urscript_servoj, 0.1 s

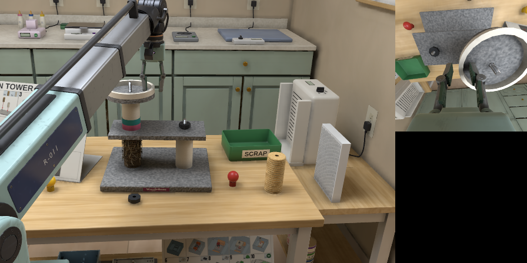R joints 20 105 181 181 0 -105 -16, 795 -277 1016, 0 0 -100, 7 100 0, 36. Torso joints 543. Base. Camera -460 -279 1405, 91 -10 -39, -10 -99 3
servoj([0.3568, 1.8301, 0.181, 0.181, 0.0013, -1.8287, -0.2870])
rq_move(158)
set_torso([0.543])
set_base([0.000, 0.000, 0.0000])

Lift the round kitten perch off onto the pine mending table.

rq_move(254)
